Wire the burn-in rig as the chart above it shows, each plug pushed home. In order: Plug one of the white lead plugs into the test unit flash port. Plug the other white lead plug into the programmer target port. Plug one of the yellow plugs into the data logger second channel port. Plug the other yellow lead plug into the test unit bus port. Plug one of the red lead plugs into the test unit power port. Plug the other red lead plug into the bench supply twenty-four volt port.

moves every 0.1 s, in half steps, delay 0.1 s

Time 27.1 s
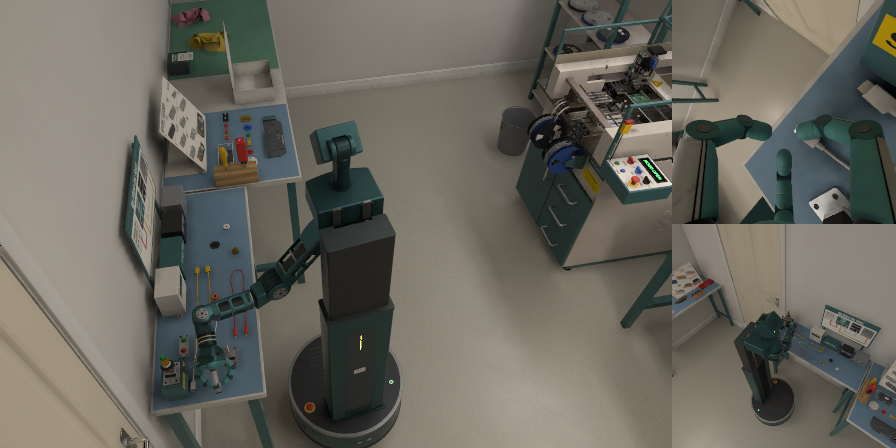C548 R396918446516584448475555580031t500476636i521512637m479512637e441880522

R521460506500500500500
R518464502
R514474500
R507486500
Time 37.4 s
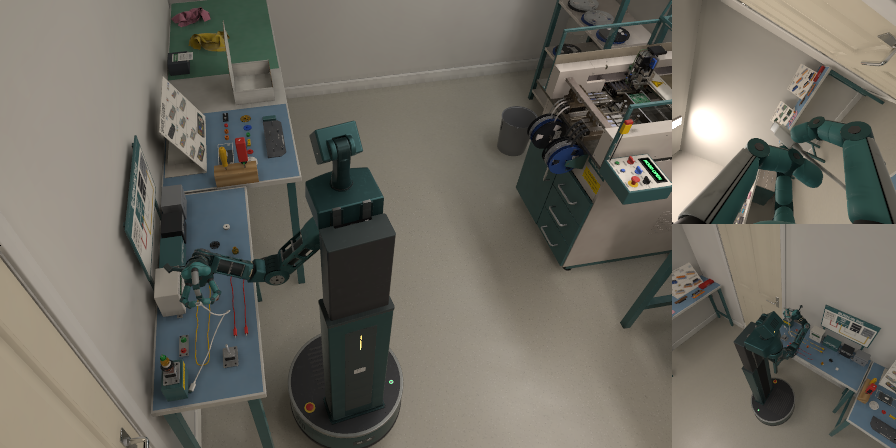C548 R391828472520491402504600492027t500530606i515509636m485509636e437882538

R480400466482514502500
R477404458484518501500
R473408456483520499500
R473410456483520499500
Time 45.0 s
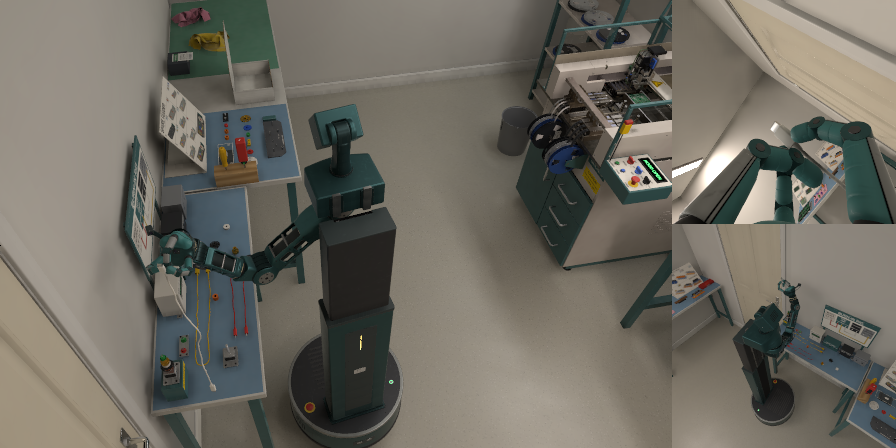C548 R384768457491456410496590457027t500530606i515509636m485509636e431856521

hold
hold
hold
hold
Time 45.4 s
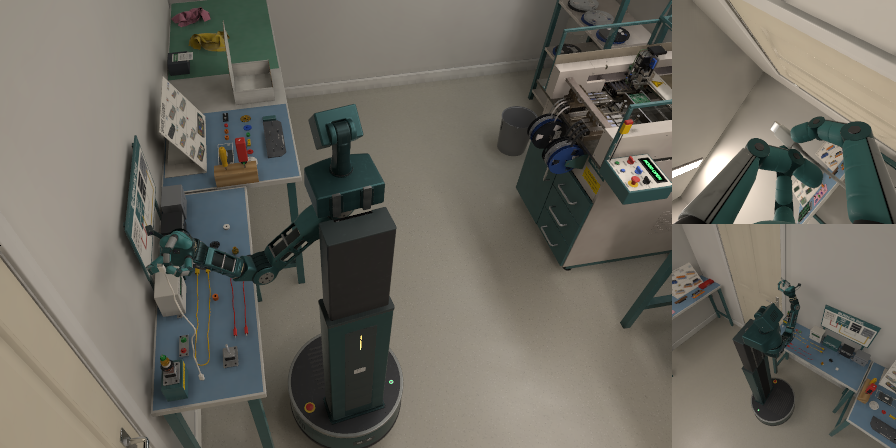C548 R384768457491456410496590457027t500530606i515509636m485509636e431856521

hold
hold
hold
hold
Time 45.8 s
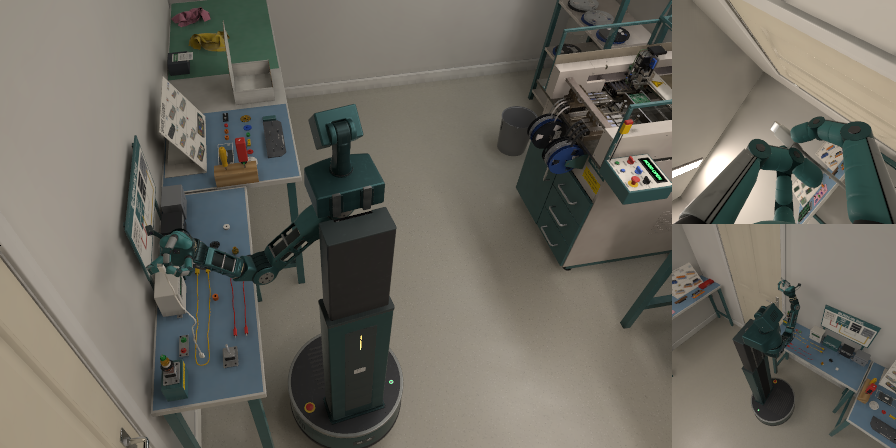C548 R384768457491456410496590457027t500530606i515509636m485509636e431856521

hold
hold
hold
hold
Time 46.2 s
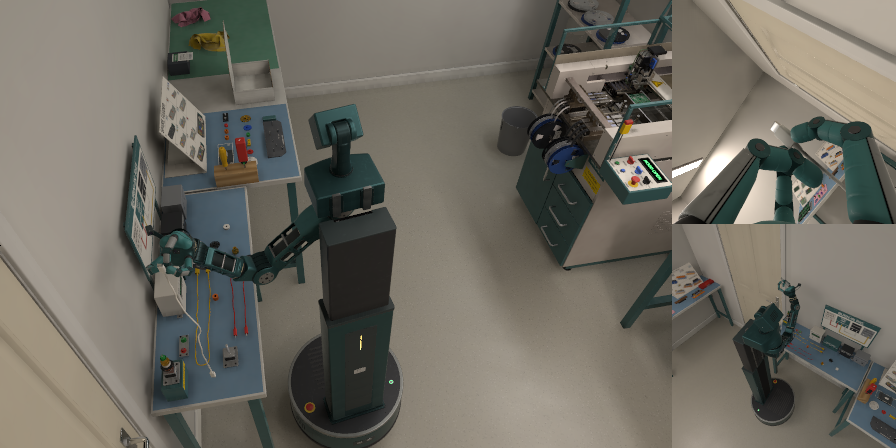C548 R384768457491456410496590457027t500530606i515509636m485509636e431856521

hold
hold
hold
hold
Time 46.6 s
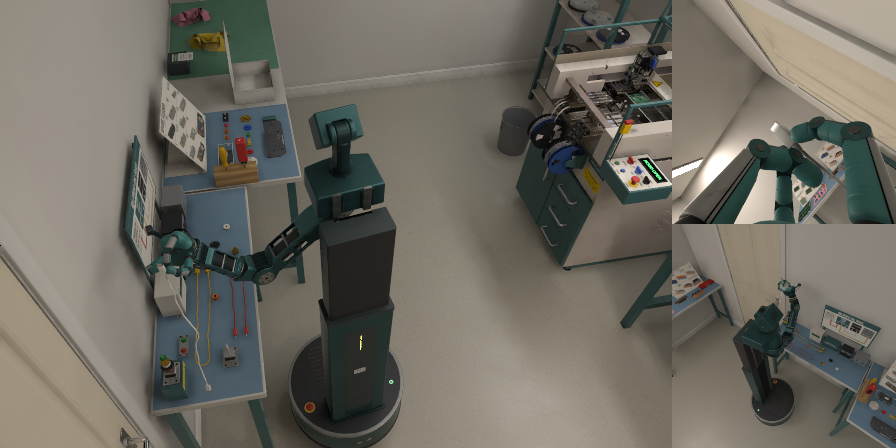C548 R384768457491456410496590457027t500530606i515509636m485509636e431856521

hold
hold
hold
hold
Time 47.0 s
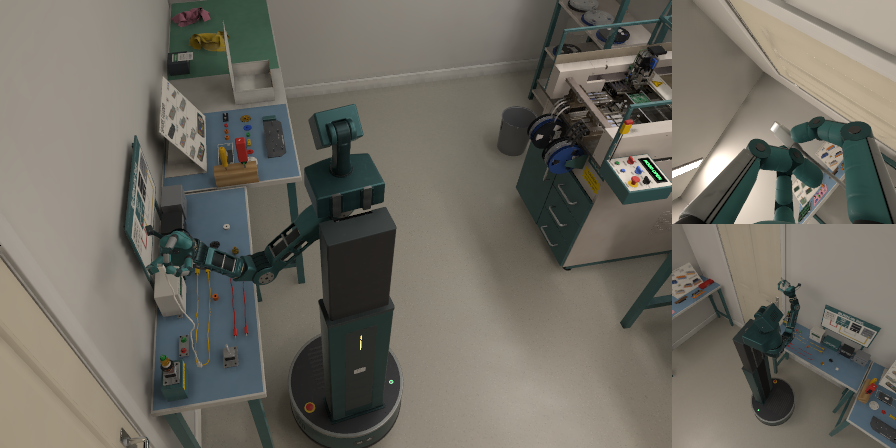C548 R384768457491456410496590457027t500530606i515509636m485509636e431856521

hold
hold
hold
hold
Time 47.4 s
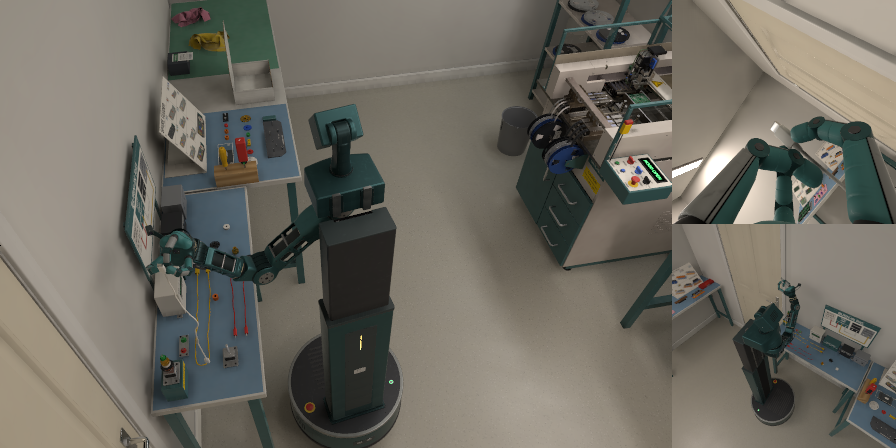C548 R384768457491456410496590457027t500530606i515509636m485509636e431856521

hold
hold
hold
hold
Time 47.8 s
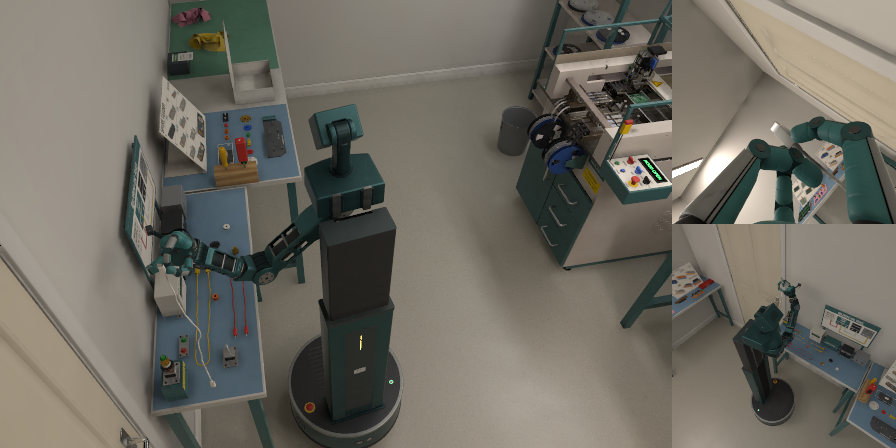C548 R384768457491456410496590457027t500530606i515509636m485509636e431856521

hold
hold
hold
hold
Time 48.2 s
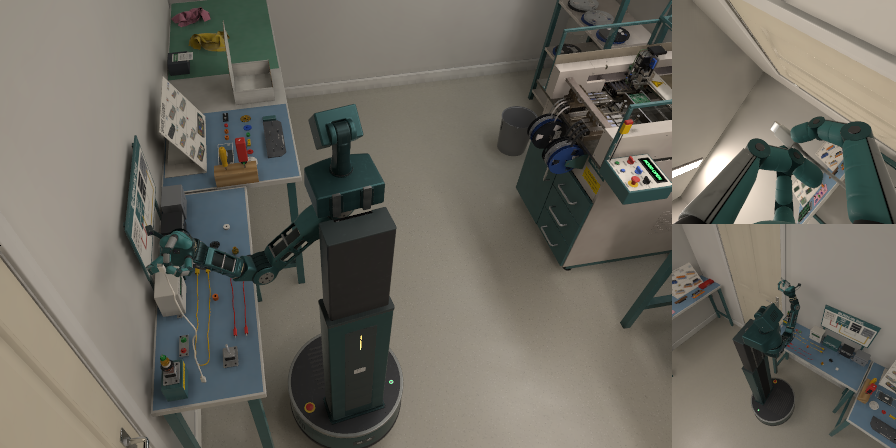C548 R384768457491456410496590457027t500530606i515509636m485509636e431856521

hold
hold
hold
hold
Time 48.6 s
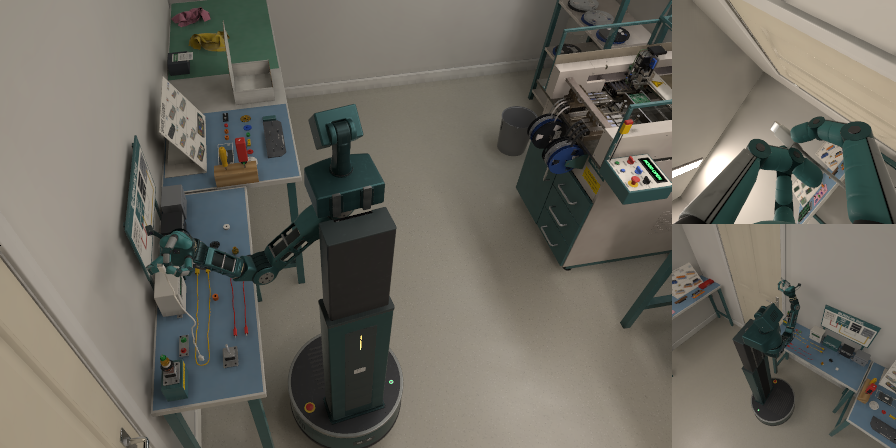C548 R384768457491456410496590457027t500530606i515509636m485509636e431856521

hold
hold
hold
hold
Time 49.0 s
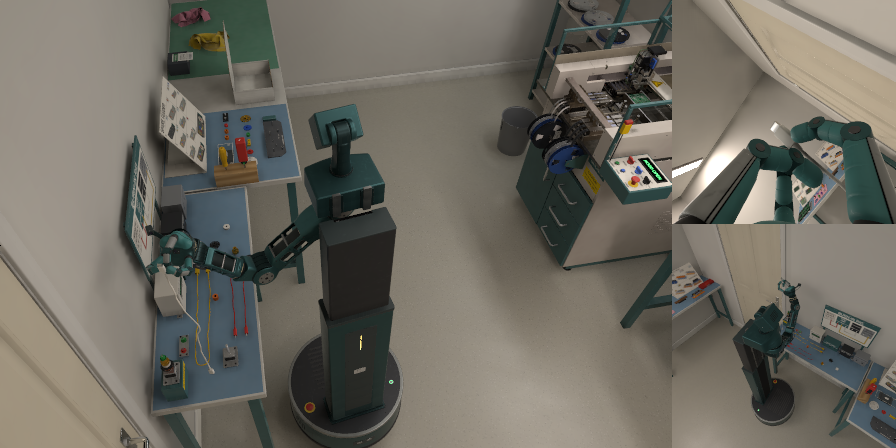C548 R384768457491456410496590457027t500530606i515509636m485509636e431856521

hold
hold
hold
hold
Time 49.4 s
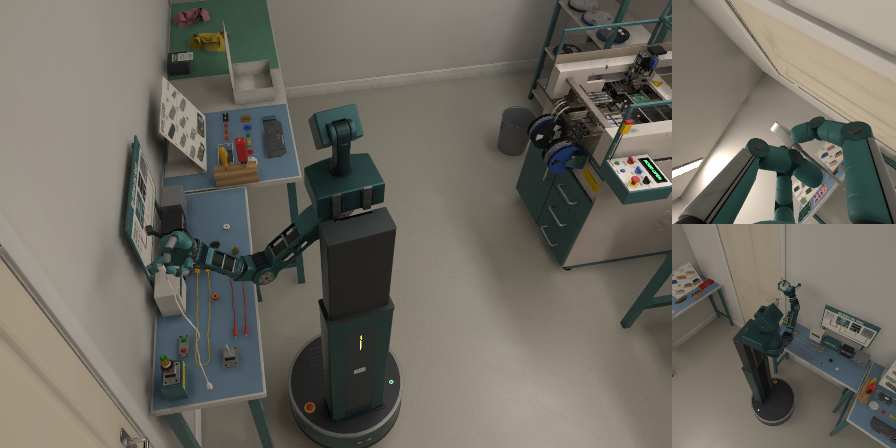C548 R384768457491456410496590457027t500530606i515509636m485509636e431856521

hold
hold
hold
hold
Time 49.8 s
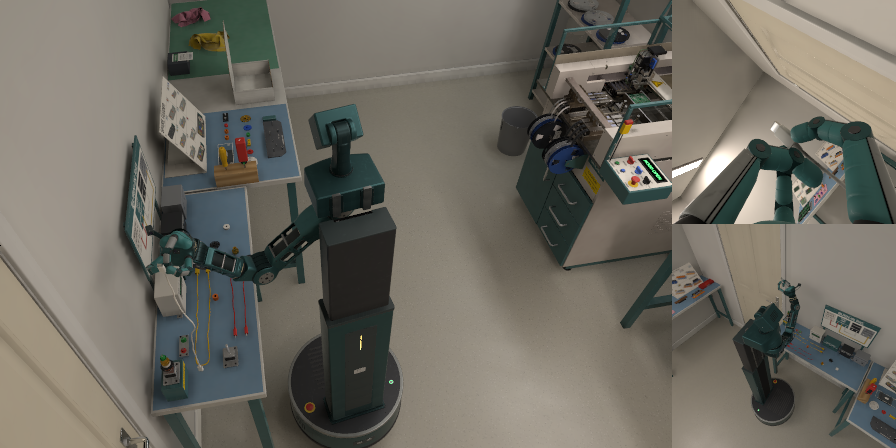C548 R384768457491456410496590457027t500530606i515509636m485509636e431856521

hold
hold
hold
hold
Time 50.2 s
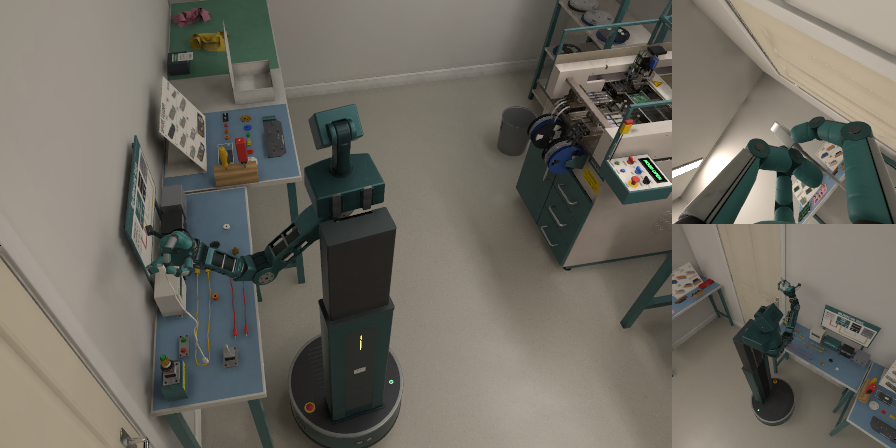C548 R384768457491456410496590457027t500530606i515509636m485509636e431856521

hold
hold
hold
hold
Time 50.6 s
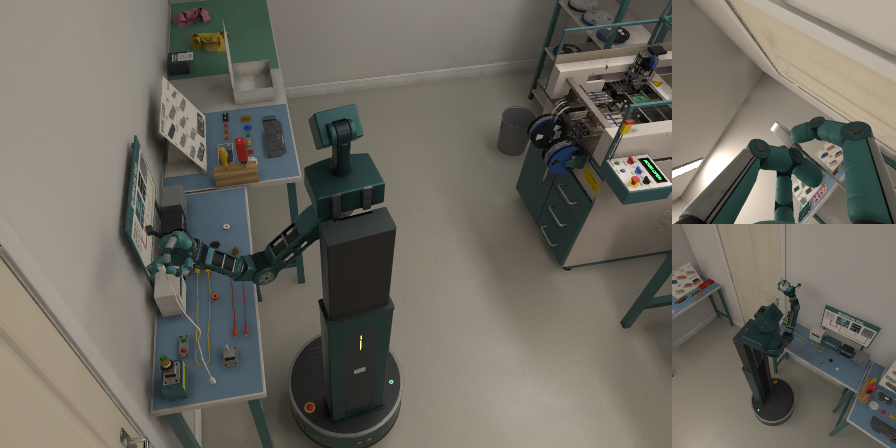C548 R384768457491456410496590457027t500530606i515509636m485509636e431856521

hold
hold
hold
hold
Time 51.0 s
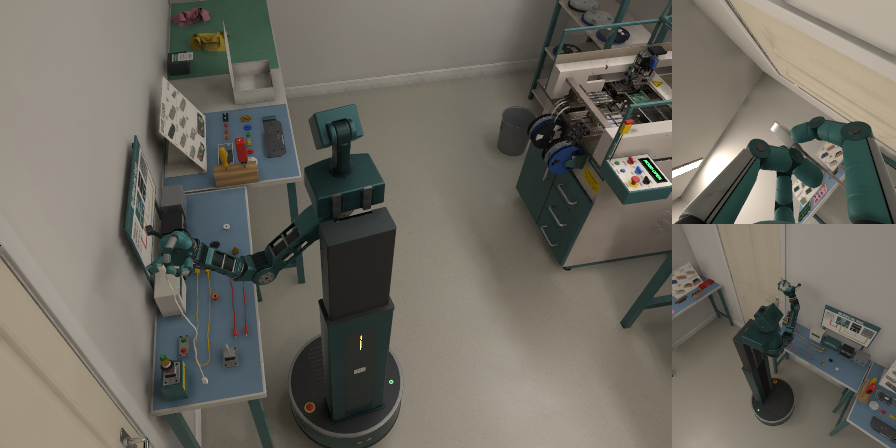C548 R384768457491456410496590457027t500530606i515509636m485509636e431856521

hold
hold
hold
hold
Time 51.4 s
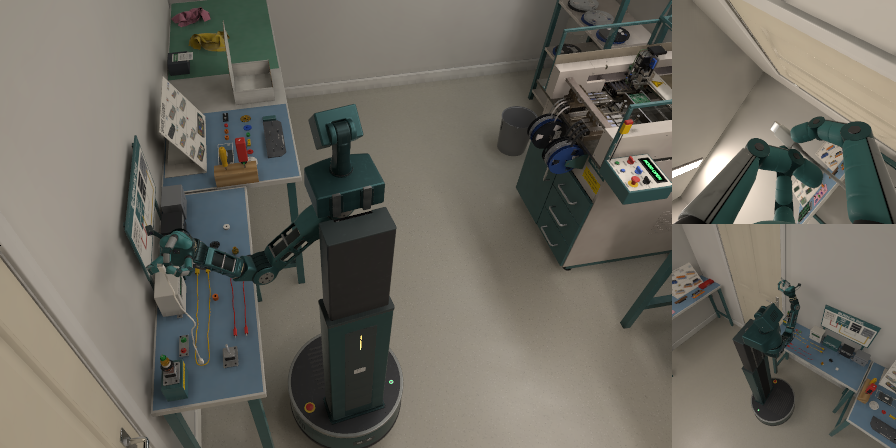C548 R384768457491456410496590457027t500530606i515509636m485509636e431856521

hold
hold
hold
hold
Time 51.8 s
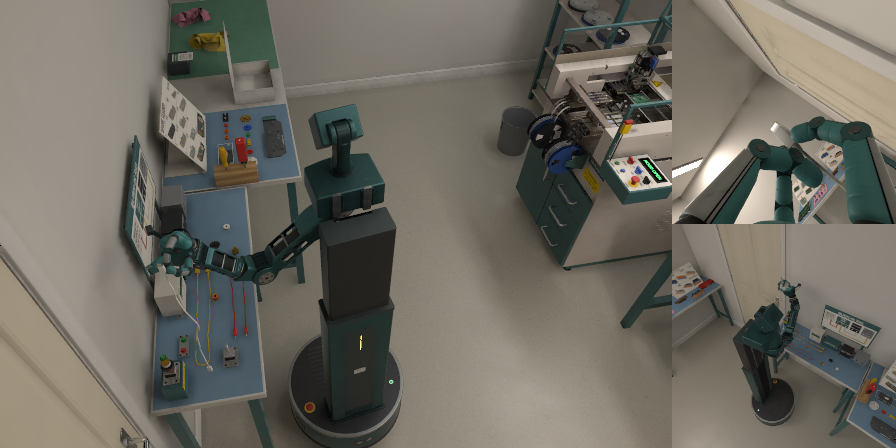C548 R384768457491456410496590457027t500530606i515509636m485509636e431856521

hold
hold
hold
hold
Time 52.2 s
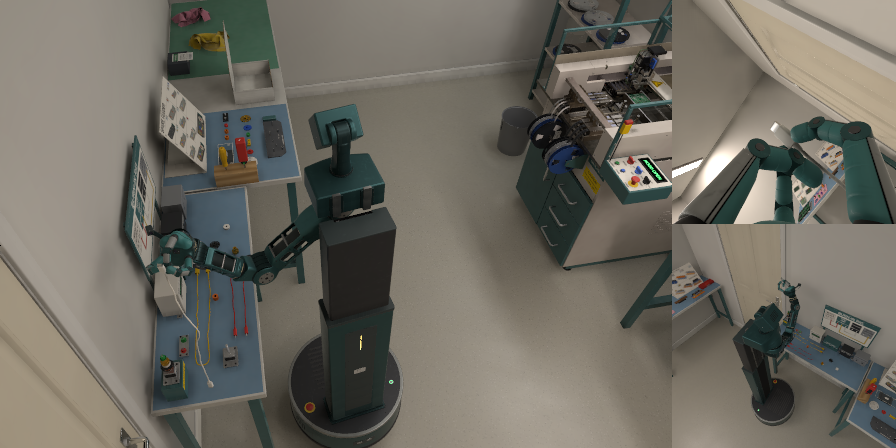C548 R384768457491456410496590457027t500530606i515509636m485509636e431856521

hold
hold
hold
hold
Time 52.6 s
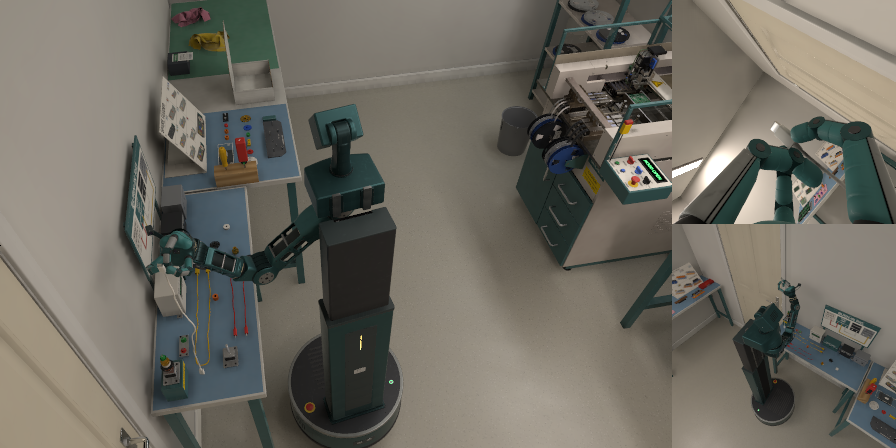C548 R384768457491456410496590457027t500530606i515509636m485509636e431856521

hold
hold
hold
hold
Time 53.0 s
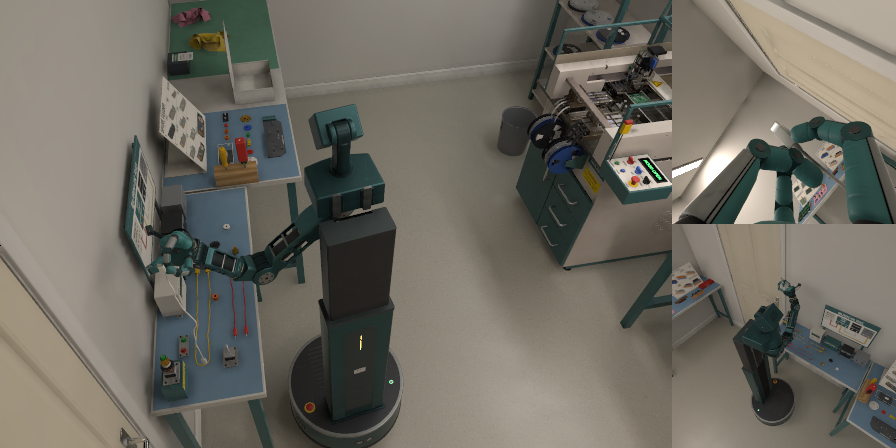C548 R384768457491456410496590457027t500530606i515509636m485509636e431856521

hold
hold
hold
hold
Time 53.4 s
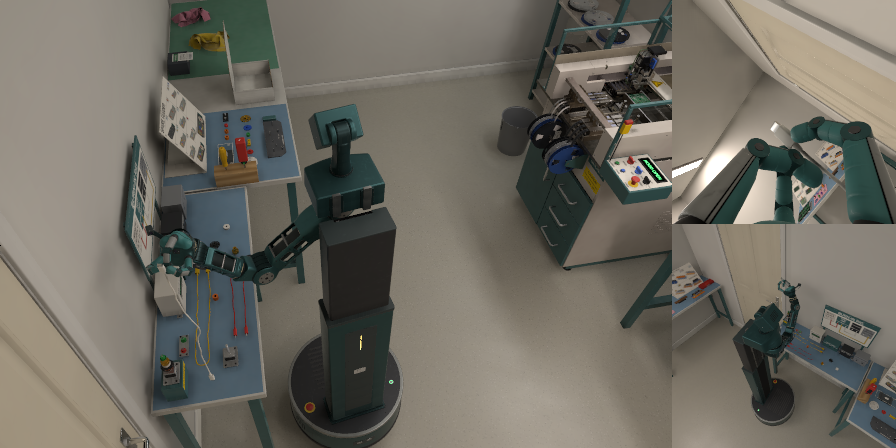C548 R384768457491456410496590457027t500530606i515509636m485509636e431856521

hold
hold
hold
hold
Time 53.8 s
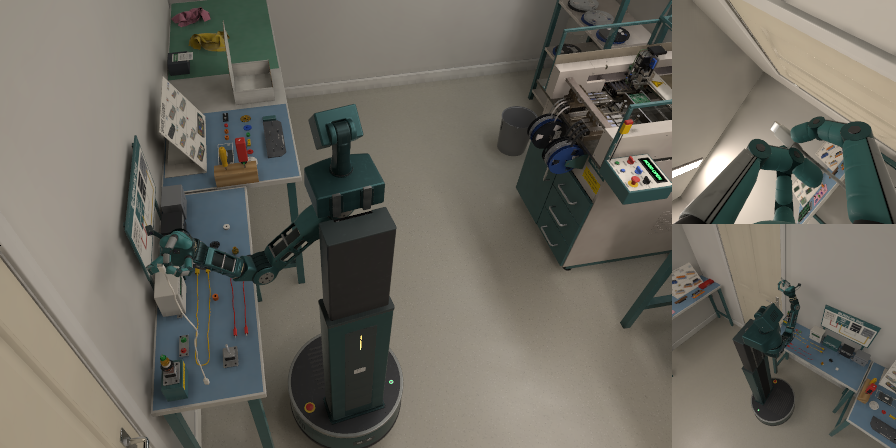C548 R384768457491456410496590457027t500530606i515509636m485509636e431856521

hold
hold
hold
hold
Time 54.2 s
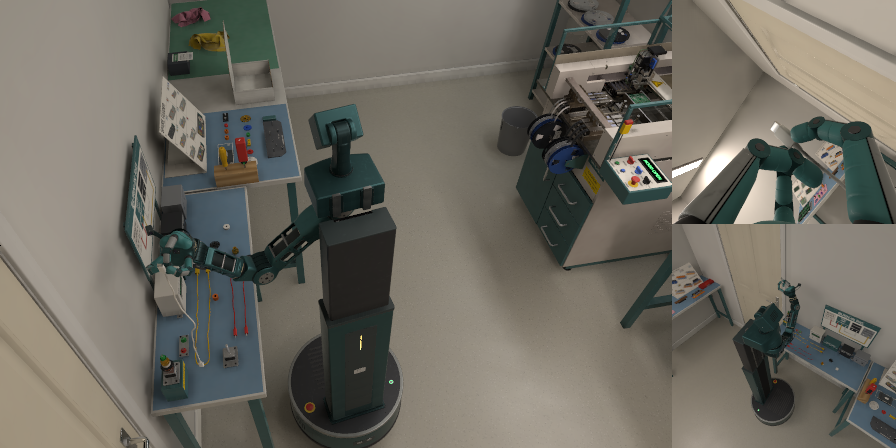C548 R384768457491456410496590457027t500530606i515509636m485509636e431856521

hold
hold
hold
hold
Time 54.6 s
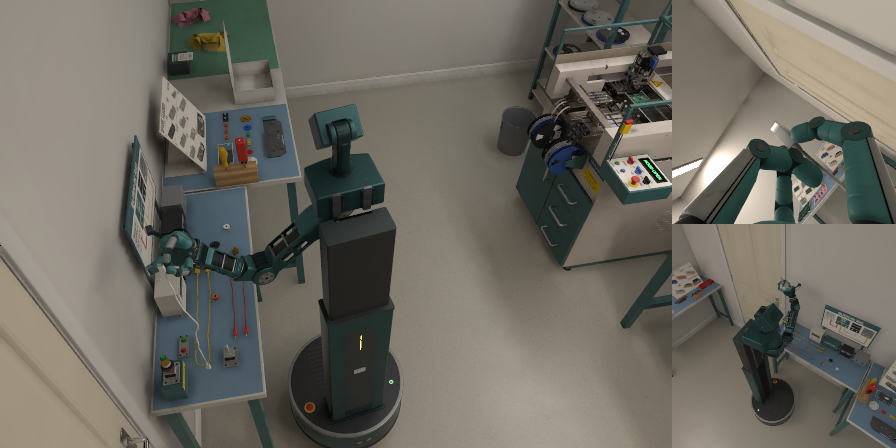C548 R384768457491456410496590457027t500530606i515509636m485509636e431856521

hold
hold
hold
hold
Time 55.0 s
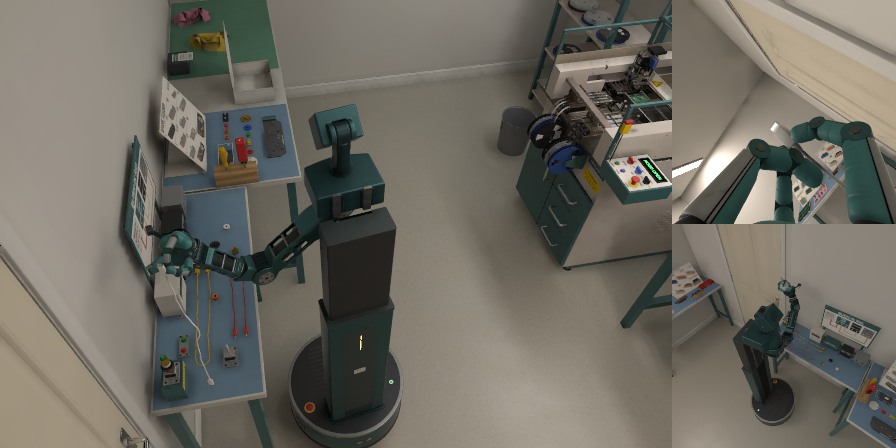C548 R384768457491456410496590457027t500530606i515509636m485509636e431856521

hold
hold
hold
hold
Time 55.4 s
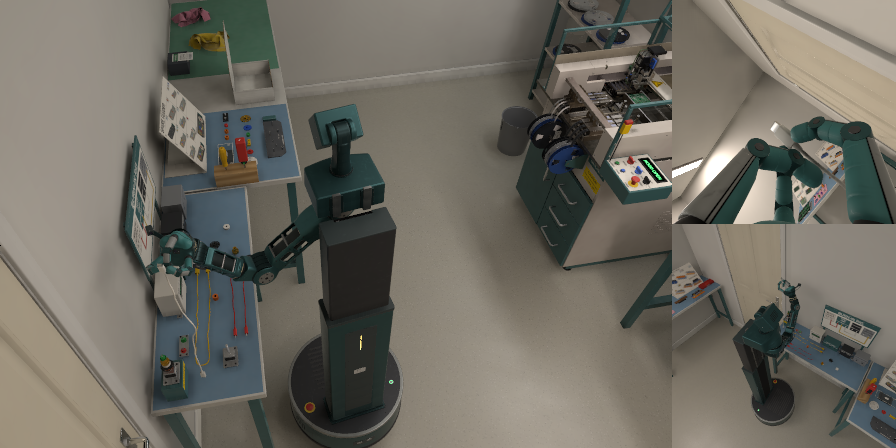C548 R384768457491456410496590457027t500530606i515509636m485509636e431856521

hold
hold
hold
hold
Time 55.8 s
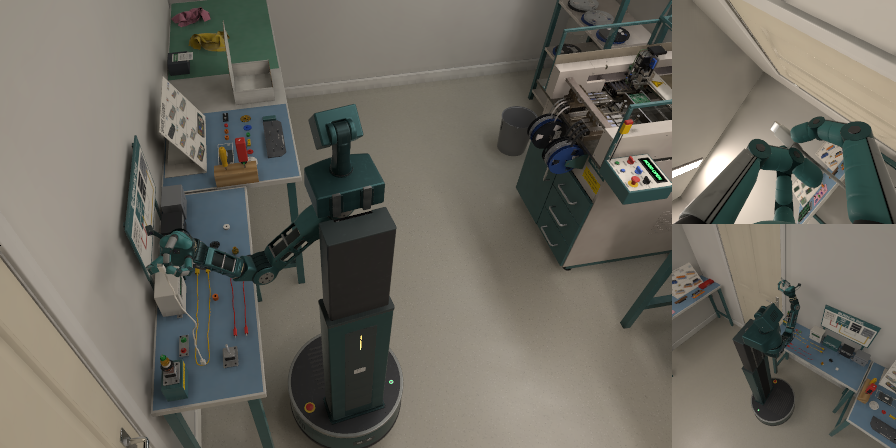C548 R384768457491456410496590457027t500530606i515509636m485509636e431856521

hold
hold
hold
hold
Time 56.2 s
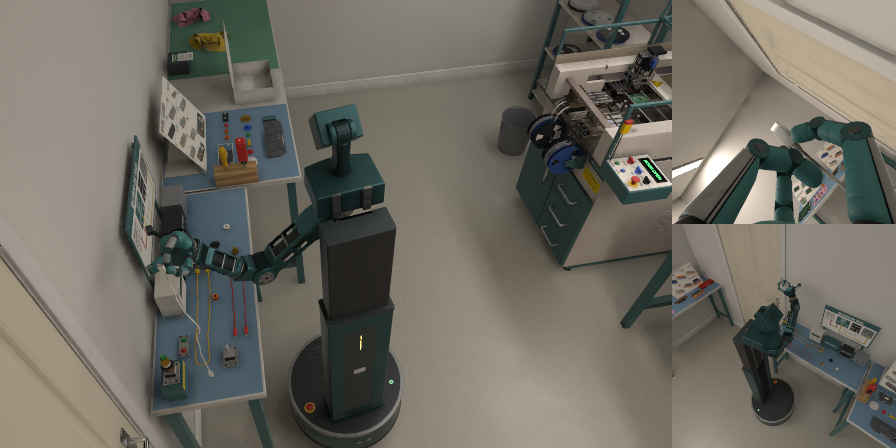C548 R384768457491456410496590457027t500530606i515509636m485509636e431856521

hold
hold
hold
hold
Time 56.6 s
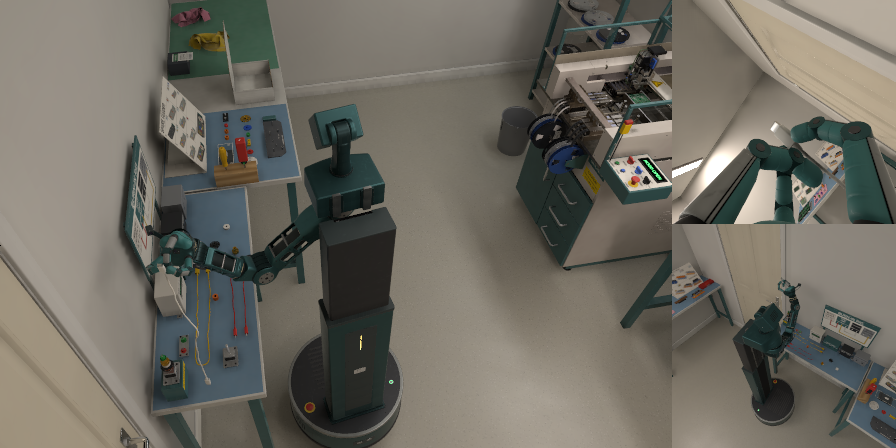C548 R384768457491456410496590457027t500530606i515509636m485509636e431856521

hold
hold
hold
hold
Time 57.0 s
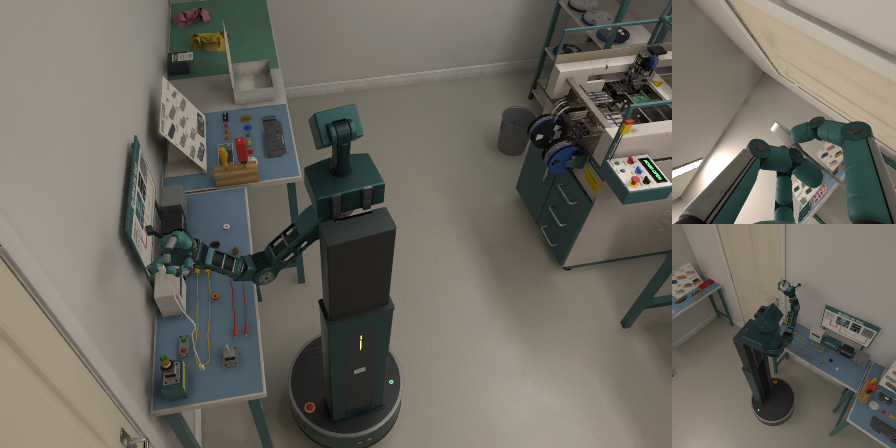C548 R384768457491456410496590457027t500530606i515509636m485509636e431856521

hold
R501496502
R501490502
R499482506501502502500
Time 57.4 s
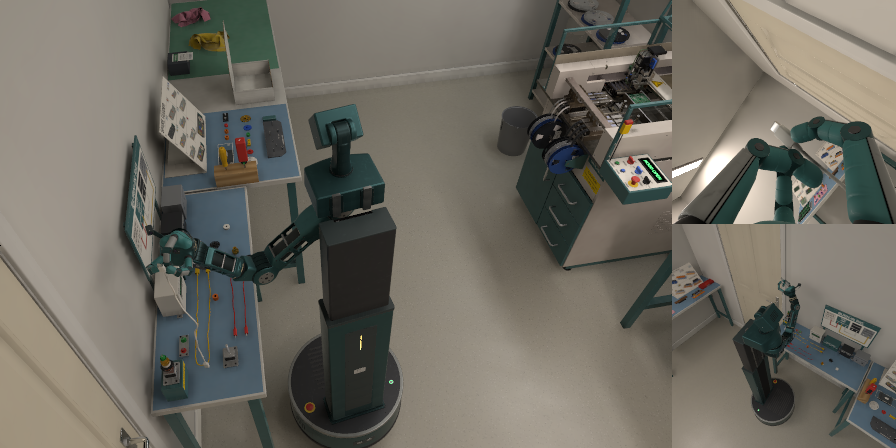C548 R384767457491456410496590457027t500530606i515509636m485509636e431855521

R499478510
R498474518500502500500
R498472526500504500500
R496470534501506502500
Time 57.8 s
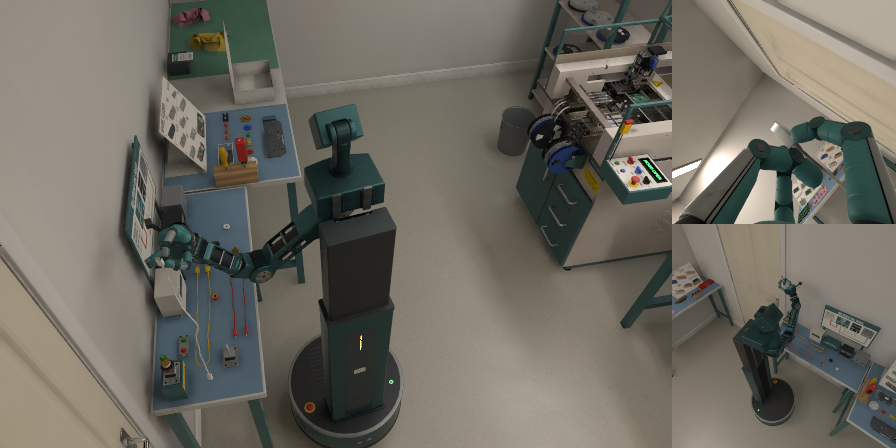C548 R383762460489457410495590457027t500530606i515509636m485509636e429853522

R494472542499506503500
R494472552499506503500
R494472559498508501500
R493470569499508503500
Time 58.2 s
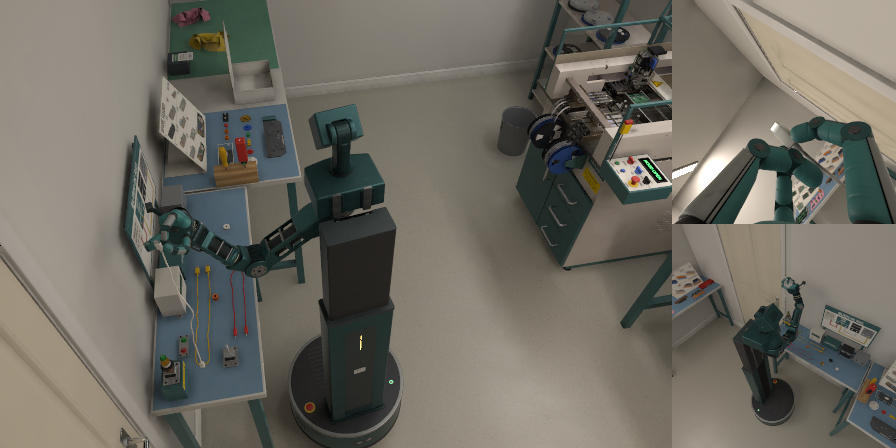C548 R382756471486457411491590457027t500530606i515509636m485509636e425851527

R492470578499510503500
R490472586499512503500
R490474593499512503500
R489474603499514503500
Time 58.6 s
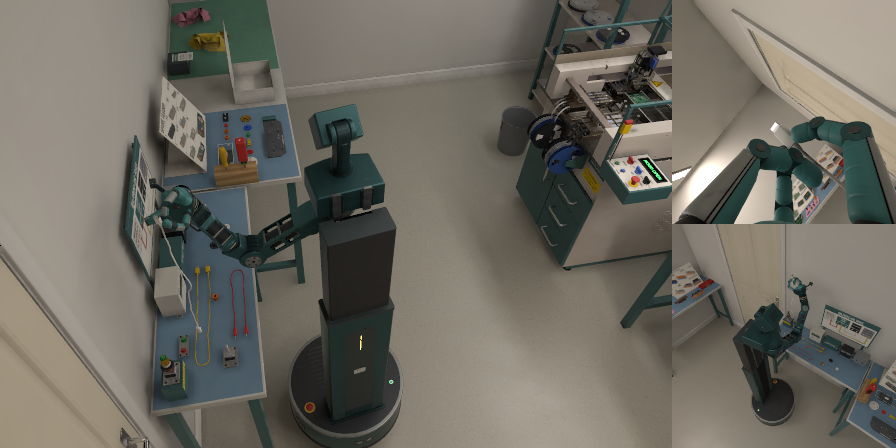C548 R379751488480456412486590458027t500530606i515509636m485509636e421849537

R489478610501514504500
R489484618501516504500
R491488624502516503500
R489494628503516501500
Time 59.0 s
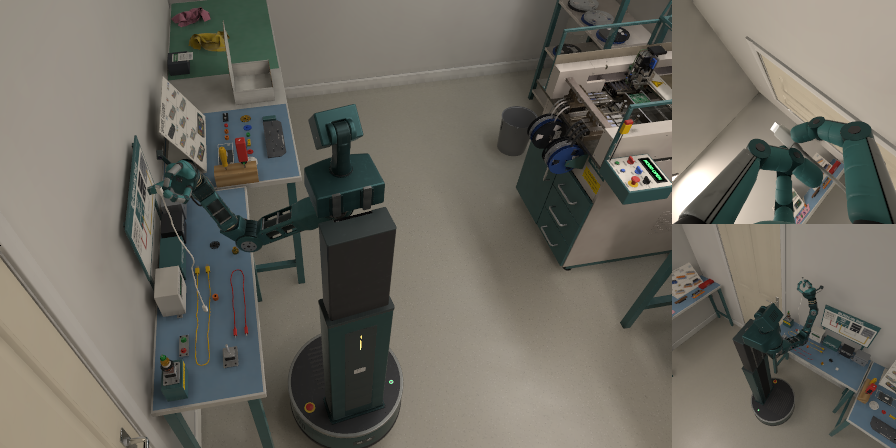C548 R377747512471456415479590461027t500530606i515509636m485509636e419847553

R489500628504516499500
R489502628504516499500
R490504629504516499500
R489508628506516498500
